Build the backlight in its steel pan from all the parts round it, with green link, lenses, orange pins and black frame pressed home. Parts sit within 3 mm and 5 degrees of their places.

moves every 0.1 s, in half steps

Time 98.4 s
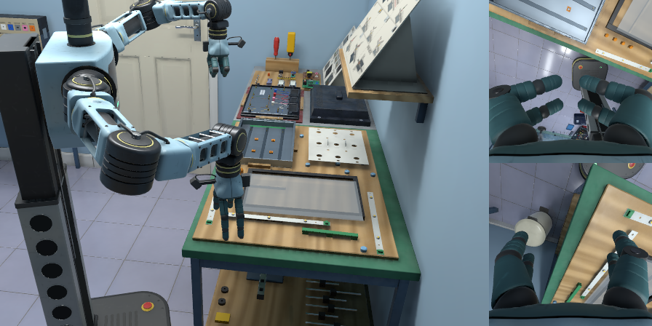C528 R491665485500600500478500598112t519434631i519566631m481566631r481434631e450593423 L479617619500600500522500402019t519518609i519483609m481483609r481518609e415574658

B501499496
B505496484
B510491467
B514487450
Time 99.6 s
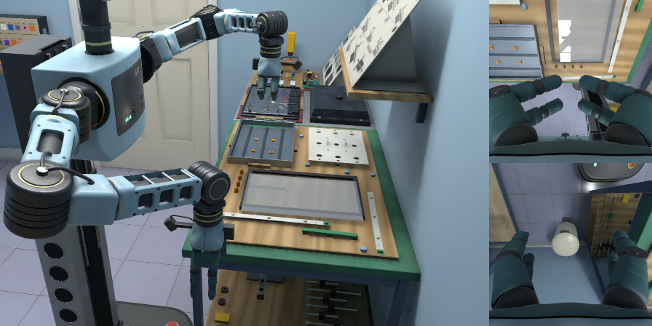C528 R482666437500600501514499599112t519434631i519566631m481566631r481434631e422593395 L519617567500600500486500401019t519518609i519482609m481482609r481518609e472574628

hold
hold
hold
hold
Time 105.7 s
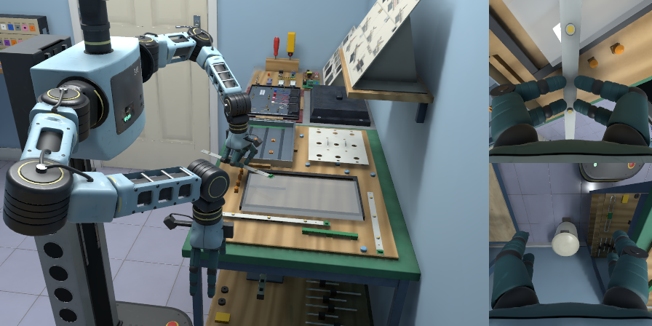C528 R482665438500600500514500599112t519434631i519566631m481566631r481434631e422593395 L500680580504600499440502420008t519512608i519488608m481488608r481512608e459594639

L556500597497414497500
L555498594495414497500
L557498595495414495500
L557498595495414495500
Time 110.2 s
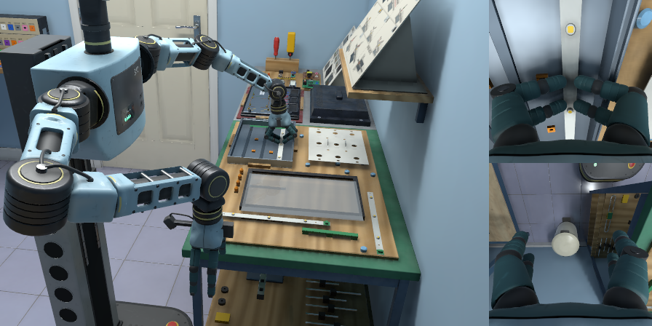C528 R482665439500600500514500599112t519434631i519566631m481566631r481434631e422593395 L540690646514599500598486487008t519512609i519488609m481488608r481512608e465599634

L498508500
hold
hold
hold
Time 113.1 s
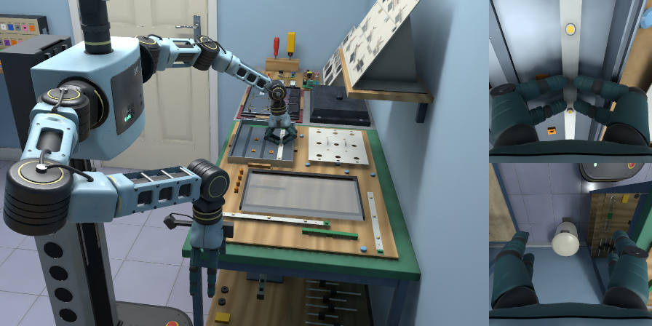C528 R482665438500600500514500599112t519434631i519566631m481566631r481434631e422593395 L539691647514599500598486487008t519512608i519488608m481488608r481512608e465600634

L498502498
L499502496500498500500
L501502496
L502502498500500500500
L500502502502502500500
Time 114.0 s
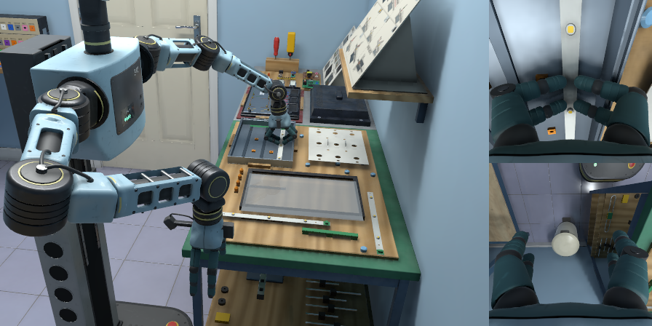C528 R482665438500600500514500599112t519434631i519566631m481566631r481434631e422593395 L539691646514599500598486487008t519512608i519488608m481488608r481512608e465600634

L498502500
hold
hold
hold
Lt500497498i500504497m500503498r500496497
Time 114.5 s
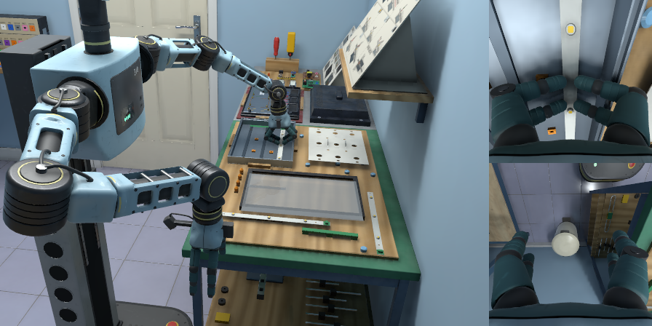C528 R482665438500600500514500599112t519434631i519566631m481566631r481434631e422593395 L539691646514599500598486487008t519512608i519488608m481488608r481512608e465600634

Lt500499499i500501499m500501499r500499499
Lt500501500i500499500m500499500r500501500
Lt500504500i500497500m500497500r500504500
L498500500t500505500i500495500m500495500r500505500
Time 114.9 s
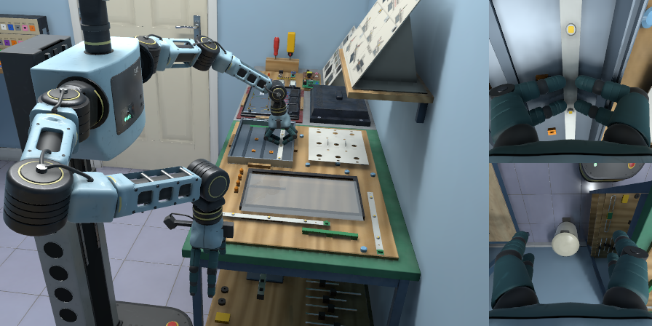C528 R482665439500600500514500599112t519434631i519566631m481566631r481434631e422593395 L539691647514599500598486486011t519514608i519486608m481487607r481514608e465600634

Lm500496501r500504500
Li500498500
Li500499501m500499501r500501501
Lm500499501
L498494500t500501501
L498486498
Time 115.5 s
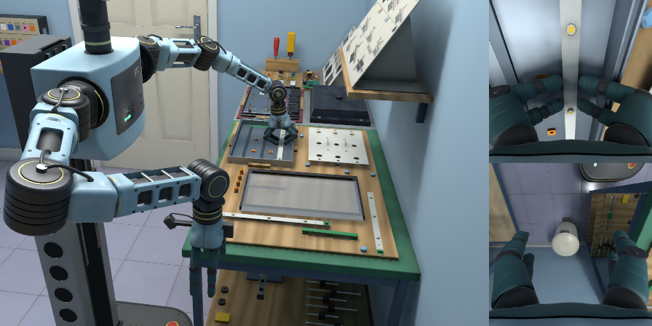C528 R482665439500600500514500599112t519434631i519566631m481566631r481434631e422593395 L539691647514599500598486486018t519517608i519483609m481483608r481517609e465600634

L495462495500502500500
L489436485500506500500e479464522
L471422455502520502500
L452426420503536505500r500501500
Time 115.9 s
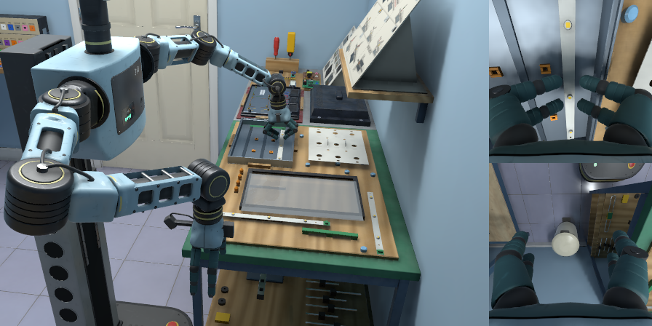C528 R482665439500600500514500599112t519434631i519566631m481566631r481434631e422593395 L538683644514599500598486483019t519518609i519483609m481483609r481517609e461595637

L435442389507550508500
L426456373507560508500
L421464366506564510500
L420468363504564509500
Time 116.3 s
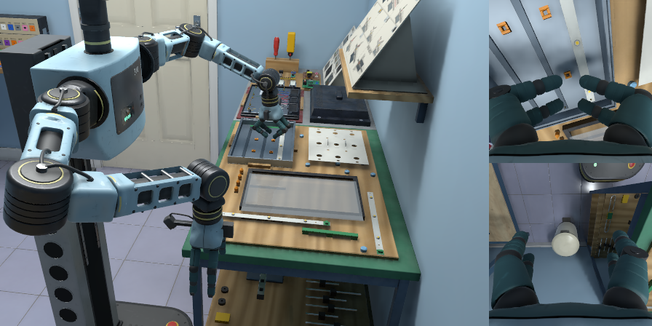C528 R482665439500600500514500599112t519434631i519566631m481566631r481434631e422593395 L527675625510599500588491453019t519518609i519483609m481483609r481518609e452591642

L418470361504564511500
L418472361504564511500
L418472363502564511500
L419472365502564511500
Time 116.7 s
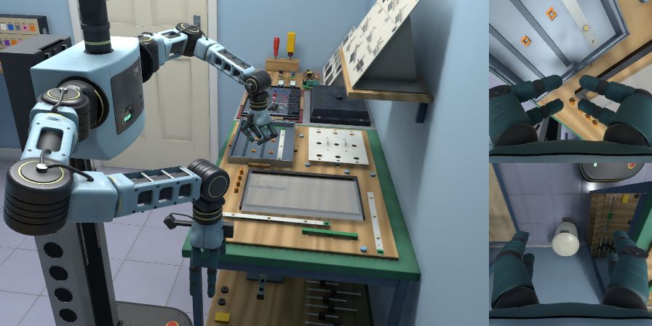C528 R482665438500600500514500599112t519434631i519566631m481566631r481434631e422593395 L514670601506600501565497424019t519518609i519483609m481483609r481518609e451591643

L425476377500558510500e536494485
L435478395500550508500e541492480
L458486431499532506500
L477492466499518504500
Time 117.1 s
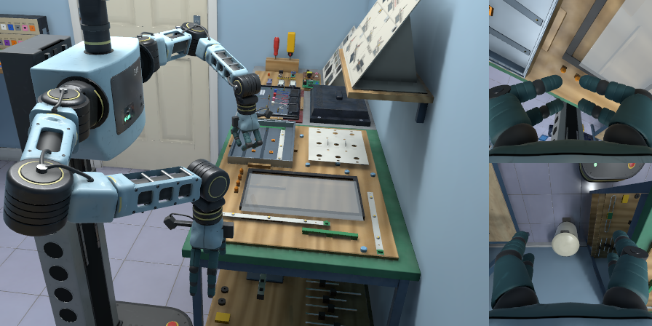C528 R482665438500600500514500599112t519434631i519566631m481566631r481434631e422593395 L503666583502600501540500409019t519518609i519483609m481483609r481518609e457590640

hold
L496500499
hold
hold
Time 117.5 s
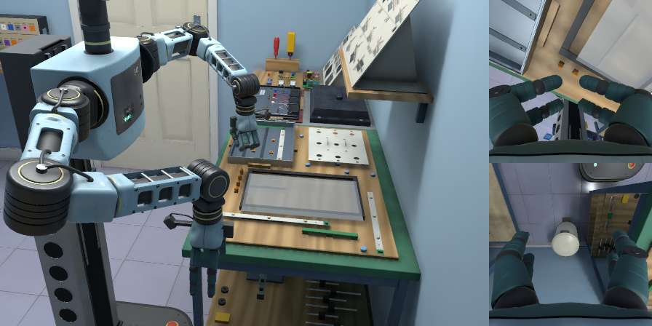C528 R482665439500600500514500599112t519434631i519566631m481566631r481434631e422593395 L502666582500600500538500407019t519518609i519483609m481483609r481518609e457590640

hold
hold
B500500493
B499501482
B498502468
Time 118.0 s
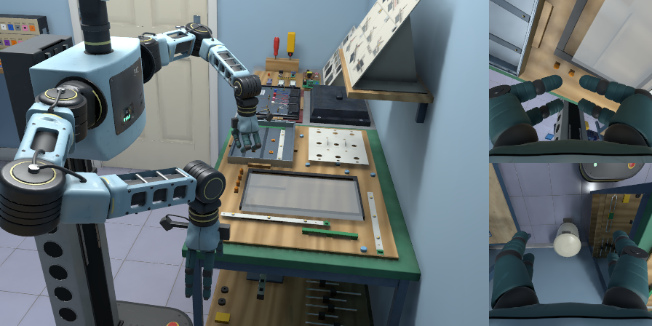C528 R479665436500600500517500599112t519434631i519566631m481566631r481434631e419593395 L504666579500600500535500406019t519518609i519483609m481483609r481518609e460590639

B496502456
B496503444
B495503435
B495504428
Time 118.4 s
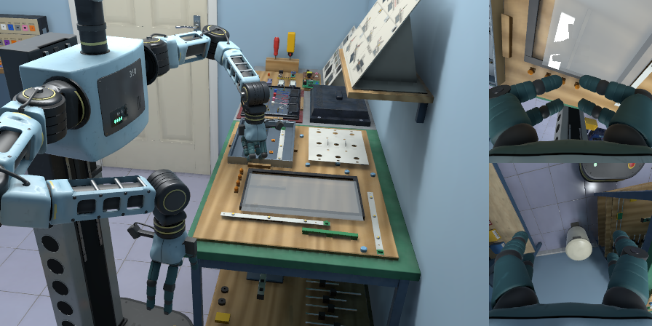C528 R462665426500600500533500594112t519434631i519566631m481566631r481434631e398593395 L510666562500600500519500402019t519518609i519483609m481483609r481518609e475590630

B495504423
B495505420
B495504420
B495504423
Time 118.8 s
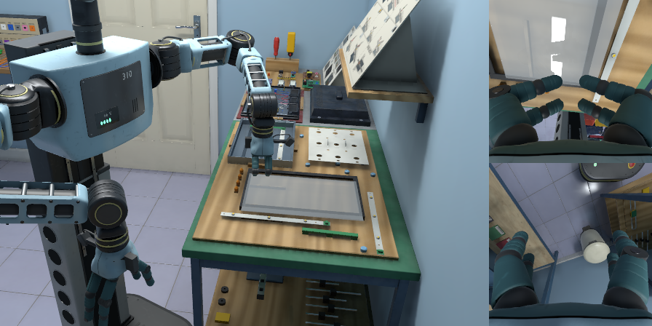C528 R437665416500600500554500584112t519434631i519566631m481566631r481434631e367593400 L515666538500600500496500400019t519518609i519483609m481483609r481518609e495590613

B495504428
B495503435
B496503444
B497502455
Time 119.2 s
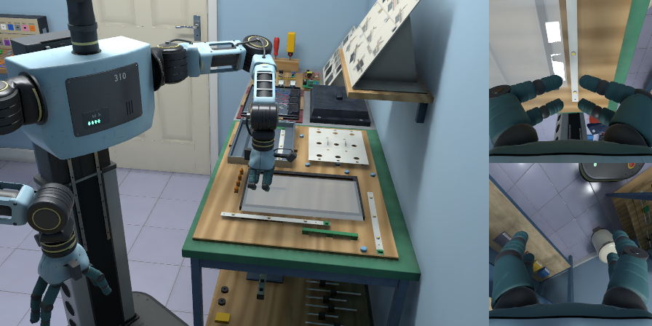C528 R415665413500600500568500573112t519434631i519566631m481566631r481434631e343593411 L514666519500600500478500402019t519518609i519483609m481483609r481518609e509590594

B498502468
B499501481
B499501491
B499500490
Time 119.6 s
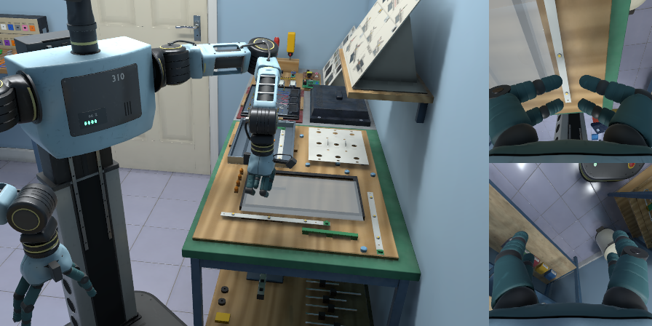C528 R409665413500600500572500570112t519434631i519566631m481566631r481434631e335593415 L513666514500600500473500404019t519518609i519483609m481483609r481518609e513590588

B499501479
B499502465
B498503452
B498504442
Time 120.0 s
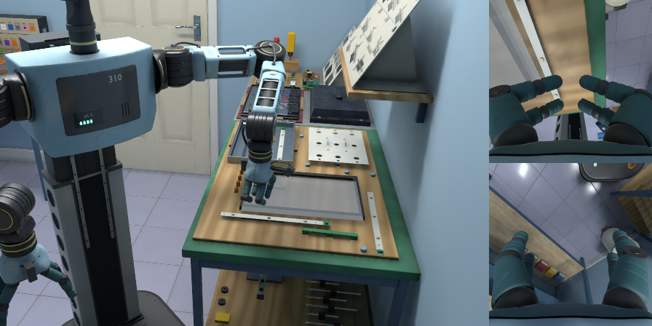C528 R397665413500600500579500562112t519434631i519566631m481566631r481434631e325593422 L511666502500600500463500407019t519518609i519483609m481483609r481518609e518590578

B498504433
B497505426
B497505422
B497505420
